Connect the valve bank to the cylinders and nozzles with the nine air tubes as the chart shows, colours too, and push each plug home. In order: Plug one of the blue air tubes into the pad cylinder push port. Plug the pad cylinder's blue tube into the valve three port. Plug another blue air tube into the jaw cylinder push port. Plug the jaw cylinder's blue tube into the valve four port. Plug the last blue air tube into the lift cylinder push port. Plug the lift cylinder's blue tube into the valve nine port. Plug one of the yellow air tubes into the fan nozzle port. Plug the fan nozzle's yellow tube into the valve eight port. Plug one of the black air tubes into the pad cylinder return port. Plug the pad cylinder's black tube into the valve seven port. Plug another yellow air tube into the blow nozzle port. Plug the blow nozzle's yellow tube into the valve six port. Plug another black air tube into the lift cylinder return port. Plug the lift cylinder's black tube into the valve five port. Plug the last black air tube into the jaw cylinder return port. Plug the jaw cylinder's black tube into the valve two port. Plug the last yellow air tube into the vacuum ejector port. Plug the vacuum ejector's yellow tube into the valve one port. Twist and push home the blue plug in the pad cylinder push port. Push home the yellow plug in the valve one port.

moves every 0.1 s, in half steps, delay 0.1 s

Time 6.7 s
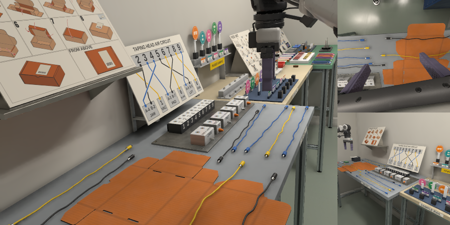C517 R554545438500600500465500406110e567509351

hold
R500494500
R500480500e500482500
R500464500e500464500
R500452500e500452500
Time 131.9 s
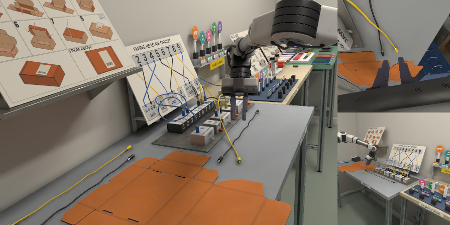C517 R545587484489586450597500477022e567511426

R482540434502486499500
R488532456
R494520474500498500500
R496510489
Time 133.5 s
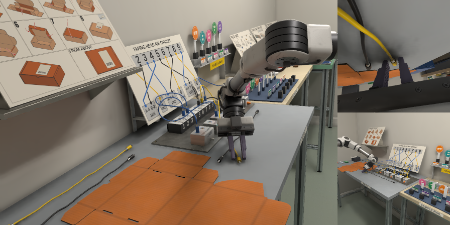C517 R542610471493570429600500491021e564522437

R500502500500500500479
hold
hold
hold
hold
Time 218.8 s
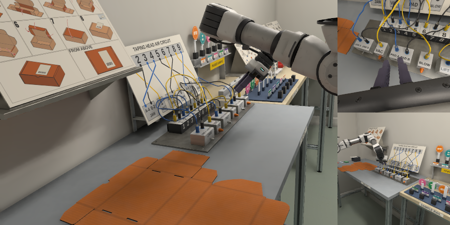C517 R555579547429570499499500600019e534509488

R459558505
R464546498
R476532498
R491516501
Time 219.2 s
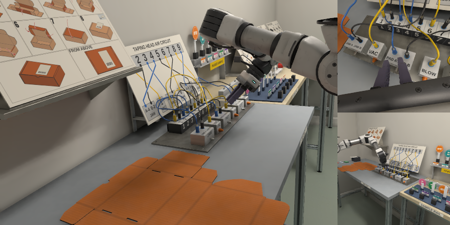C517 R548589548429570498498500600019e532513487

hold
R498500501
hold
hold
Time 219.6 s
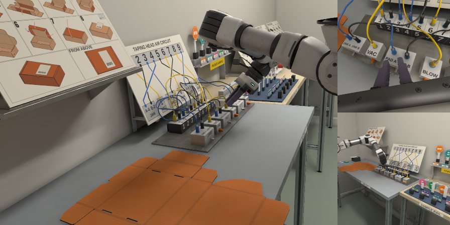C517 R548589548429570498498500600019e532513487

hold
R493506500
R483512498502500499500
R469522499
R462528502
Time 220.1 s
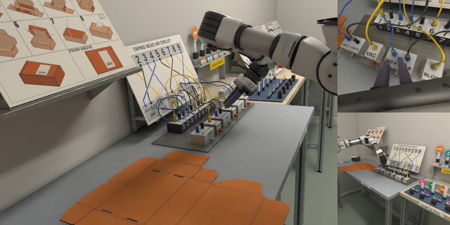C517 R544592548429571499498500600019e530514486

R463528501
R469524499
R479516500
R488510500
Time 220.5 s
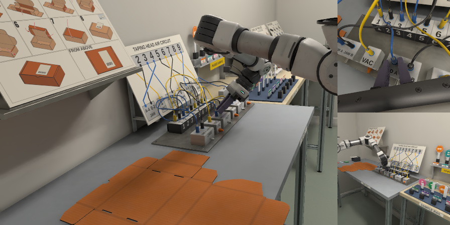C517 R538597548429571499498500600019e528516484

R496506500
hold
hold
R500500500499500498481
hold
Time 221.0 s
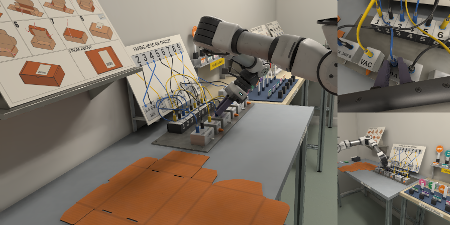C517 R537598548429571499498500600019e528517484

hold
hold
hold
hold
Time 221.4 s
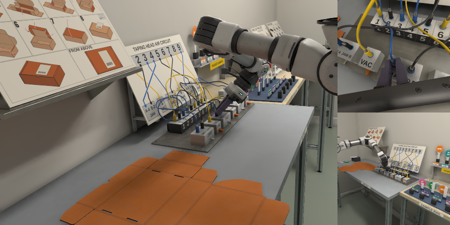C517 R537598548430571498498500600010e528517484

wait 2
R500496500
R500492500501500502500
R500488500
R500480500
R500476500501508502500
R500476500501520502500
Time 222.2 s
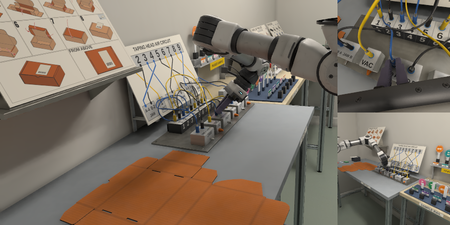C517 R537595548429571500500500600010e527515483

R500488500501542502500
R500496500501562502500
R499500498500574500500e449490421
R499498498500576500500
